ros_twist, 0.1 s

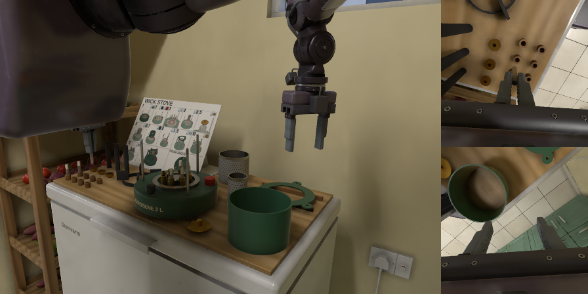R 455 -323 244, 0 0 -100, 74 -68 0, 69. L 472 405 129, 1 0 -100, -99 -11 -1, 8. Base. Camera -220 -451 407, 86 44 -25, 46 -89 2

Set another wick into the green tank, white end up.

right_twist: {linear: {x: 0.000, y: 0.000, z: 0.000}, angular: {x: 0.00, y: 0.00, z: 0.00}}
right_gripper: {position: 0.069}
left_twist: {linear: {x: 0.022, y: -0.225, z: 0.079}, angular: {x: 0.00, y: -0.02, z: 0.40}}
left_gripper: {position: 0.006}
cmd_vel: {linear: {x: 0.000, y: 0.000}, angular: {z: 0.00}}
